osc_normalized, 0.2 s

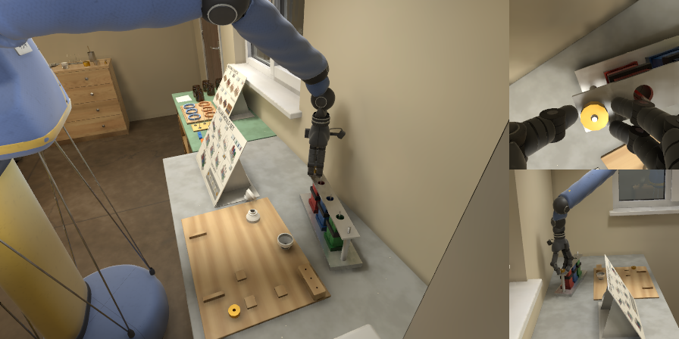R 962 -251 895, -1 -1 -100, -58 -81 1, 37, tips 0 -30 176, 15 29 178, -15 29 179. Base. Camera 462 -1011 1471, 27 79 -54, 94 -34 -4

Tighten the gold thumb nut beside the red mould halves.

[0.000, -0.002, -0.003, 0.011, -0.004, 0.686, 0.60, 0.000, 0.025, 0.001, 0.000, -0.025, 0.000, 0.000, -0.038, -0.006, 0.000, 0.000, 0.000]
